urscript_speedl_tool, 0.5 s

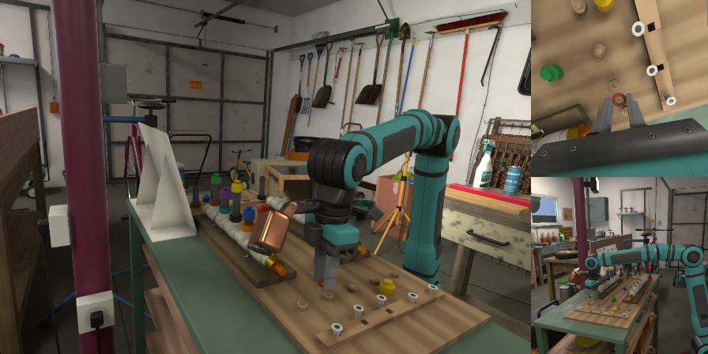R 130 313 539, 0 100 0, 37 0 -93, 24. Camera 376, 1 22 98, 100 -6 0

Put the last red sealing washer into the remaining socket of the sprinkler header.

speedl(in_tool([0.106, -0.177, -0.082, 0.00, 0.00, 0.00]), a=5)
rq_move(208)
